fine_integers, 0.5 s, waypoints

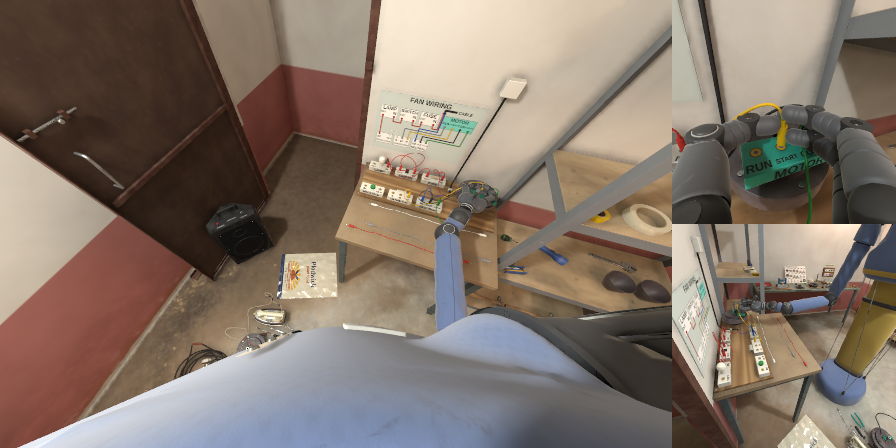R 767 -751 938, 66 -75 -10, -75 -66 4, 2, tips 0 -15 158, 15 6 160, -15 12 159. Base. Camera 124 -13 1734, 53 -4 -84, -8 -100 0
76694,-75103,93770,18239,-7764,16123,207,0,-1532,15844,1517,611,15989,-1517,1239,15933,0,0,0

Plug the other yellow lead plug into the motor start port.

76682,-75082,92236,18248,-7736,16092,0,0,-1184,15694,1517,362,15841,-1517,953,15789,2,5,0
